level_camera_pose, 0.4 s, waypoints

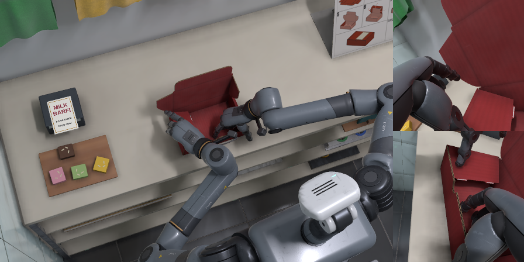R 229 1757 635, 9 97 -23, -97 14 21, 68, tips 17 -13 122, 29 101 125, 6 44 75, -13 40 67. L 52 1692 633, -27 88 40, 74 45 -49, 73, tips 18 15 120, 29 -105 124, 6 -44 75, -13 -40 66. Base. Camera 1779, 6 94 34, 100 -6 0
R557939409509597477403514521068t500500500i500500500m500500500r500500500 L513923408473588540574545451073t500500500i500500500m500500500r500500500 B500500500

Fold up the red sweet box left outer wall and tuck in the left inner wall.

R559945407519595474405524519053t500501500i499489502m500500499 L513930412459585533561553441075t496502499i500499500 B500500501
